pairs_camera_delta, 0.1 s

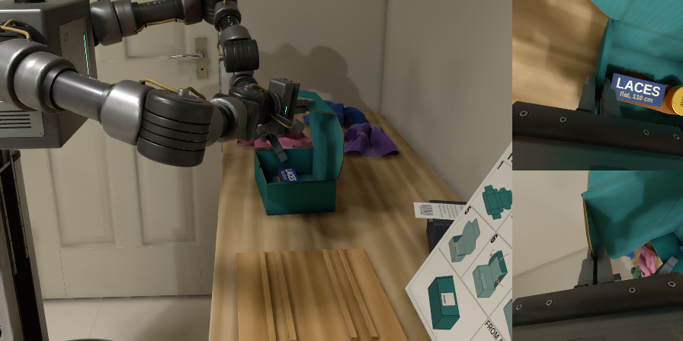R 116 -146 1294, 68 -12 72, -17 93 31, 2. L 68 -39 1517, 48 81 34, 11 33 -94, 9. Base. Camera 538, -1 -94 -34

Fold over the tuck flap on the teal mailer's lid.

R: position x=+0 y=+9 z=+4 rotation rx=+1.4 ry=+3.5 rz=-9.8 grip=+1 | L: position x=+0 y=+0 z=+0 rotation rx=+0.0 ry=+0.2 rz=+0.0 grip=-9 | base forward=+0 left=+0 turn_left=+0.0
